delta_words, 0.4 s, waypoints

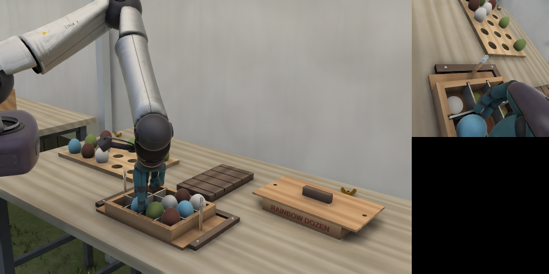R -144 460 954, -7 100 -2, -14 1 99, 45, tips 15 16 124, 24 77 125, 7 77 125, -10 40 63, -21 40 58. Base. Camera 515, 1 29 96, 100 -3 0

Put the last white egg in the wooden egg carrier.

R left 1 up 6 away 1t500501500i500500500m500499500r500500503l500499501
